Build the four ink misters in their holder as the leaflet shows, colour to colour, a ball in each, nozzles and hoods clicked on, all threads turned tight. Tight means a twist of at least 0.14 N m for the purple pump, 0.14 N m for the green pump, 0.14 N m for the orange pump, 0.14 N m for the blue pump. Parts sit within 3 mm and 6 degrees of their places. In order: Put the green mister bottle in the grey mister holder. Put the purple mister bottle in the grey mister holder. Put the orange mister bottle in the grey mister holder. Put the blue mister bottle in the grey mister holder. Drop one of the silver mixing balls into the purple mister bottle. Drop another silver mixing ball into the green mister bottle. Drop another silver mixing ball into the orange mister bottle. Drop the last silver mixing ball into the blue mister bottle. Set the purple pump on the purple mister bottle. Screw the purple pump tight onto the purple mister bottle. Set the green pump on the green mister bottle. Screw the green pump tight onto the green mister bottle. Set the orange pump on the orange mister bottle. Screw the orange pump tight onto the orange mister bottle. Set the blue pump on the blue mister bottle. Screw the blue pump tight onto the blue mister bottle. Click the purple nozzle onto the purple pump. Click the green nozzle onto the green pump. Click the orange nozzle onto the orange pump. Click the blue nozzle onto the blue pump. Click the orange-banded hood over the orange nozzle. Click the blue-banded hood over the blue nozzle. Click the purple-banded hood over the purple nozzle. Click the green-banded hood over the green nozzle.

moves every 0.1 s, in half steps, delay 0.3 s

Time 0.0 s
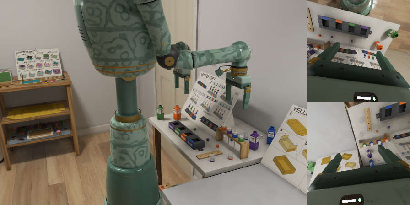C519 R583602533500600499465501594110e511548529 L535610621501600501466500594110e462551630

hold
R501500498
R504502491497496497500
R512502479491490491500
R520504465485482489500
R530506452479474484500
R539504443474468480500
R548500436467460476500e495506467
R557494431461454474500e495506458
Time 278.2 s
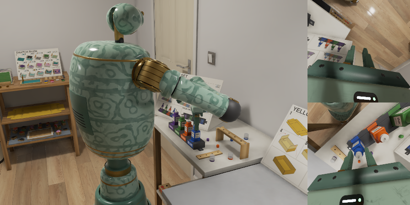C519 R546647571499600500495499600034e567596502 L481628682500600499432500573024e408567677

R498498499500392497500
R498500499501392498500
R500500500501392498500e490516500
R500500500500392497500
R498498499500390497500e490516502
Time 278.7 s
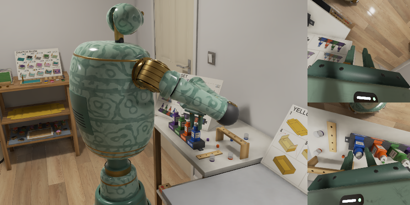C519 R546647571499600501410498545034e565599501 L481628682500600499432500573024e408567677

R498498499500394497500
R498500499500392497500
R500500500501392498500e489518501
R501500498501392498500
R500500500500392497500e486518501
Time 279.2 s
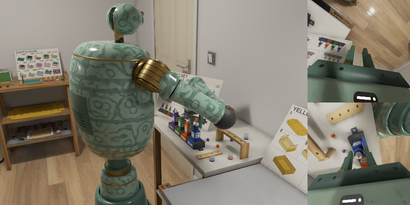C519 R546647571499600501415499448034e563603502 L481628682500600499432500573024e408567677

R500498500500392497500
R498500499501392498500e486520501
R498500499501392498500
R498500499501392498500e485520503
R500498500501392498500
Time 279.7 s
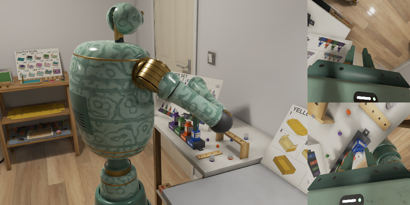C519 R546647571498600501498501400034e559608502 L481628682500600499432500573024e409567677

R500500500500394497500
R500500500501390496500e494506501
R500500500501390498500e500500497
R498498499501420498500e505492497
R500498497501464498500
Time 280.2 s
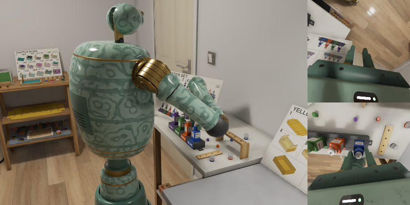C519 R546647571499600500584501445034e556611503 L481628682500600499432500573024e408567677

hold
R500500500
R500500500500502500465
hold
hold
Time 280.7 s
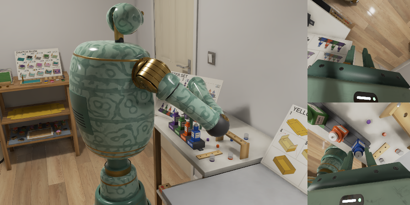C519 R546647571499600501595501469029e557610502 L481628682500600499432500573024e409567677

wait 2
R500500500499528502500
R500500500499570502500
R498500499500598503500e514484499
R498500499500608503500
R497500500500610503500e511484499
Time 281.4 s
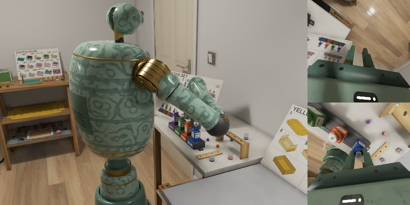C519 R547647571499600500585501447025e558609502 L481628682500600500432500573024e408567677

R499500502500610503500
R499500502500606503500
R499500502500606503500e508488499
R499500502500610503500
R497500500500608503500
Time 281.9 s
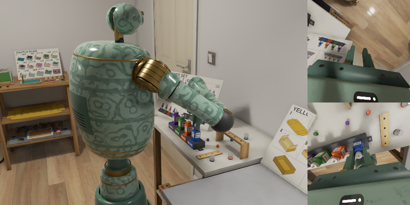C519 R547647571500600500511500401025e562604502 L481628682500600500432500573024e409567677

R500500500502608501500e507490495
R500500500502608501500
R499500502500608503500
R499500502500610503500e507490498
R500500500500610503500
